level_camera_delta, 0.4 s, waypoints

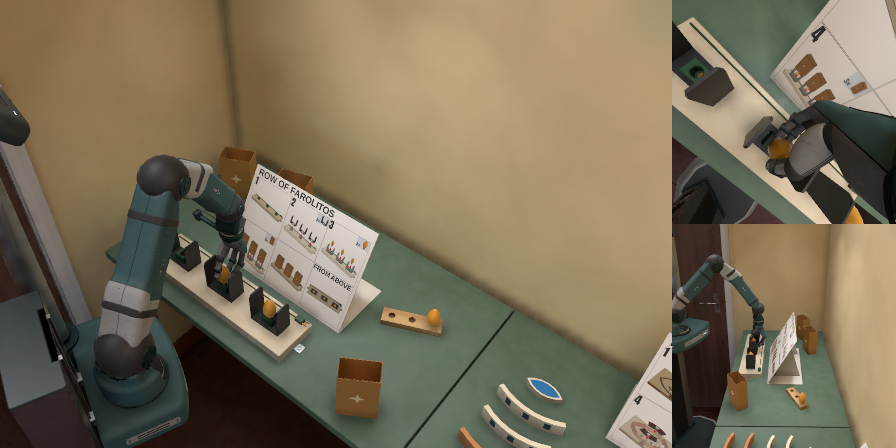R -273 1359 1170, -36 80 -48, 48 60 64, 32, tips 15 23 124, 24 69 125, 6 71 125. Base. Camera 1451, 2 70 71, 100 -2 0

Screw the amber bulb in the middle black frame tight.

R502499498500572500485t502515496i499491498m500492497 B500500500
